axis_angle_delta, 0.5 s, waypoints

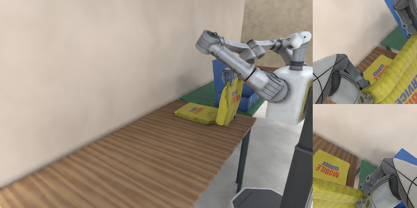R 475 -168 348, 8 0 -100, 100 -5 8, 3, tips 16 34 135, 26 54 136, 2 53 136, -11 49 130. L 434 15 346, 8 0 -100, -100 4 -8, 4, tips 16 -35 135, 26 -54 136, 6 -56 136, -11 -53 132. Base. Camera -309 1283 741, 72 -59 -36, -64 -77 -2

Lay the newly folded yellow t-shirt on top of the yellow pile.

right position: 4.6 1.6 -2.3; rotation: 0.19 0.98 0.05 1.9; gripper: 0.0; thumb: 0.5 4.0 -1.7; index: -0.7 -2.1 -1.1; middle: 0.3 -1.1 -0.6; ring: 0.0 -0.2 -0.1
left position: 4.5 1.8 -2.3; rotation: 0.05 1.00 0.05 1.9; gripper: 0.0; thumb: 0.5 -3.9 -1.8; index: -0.7 2.2 -1.1; middle: 0.0 1.1 -0.6; ring: 0.0 0.5 -0.3
base: 0.0 0.0 0.0
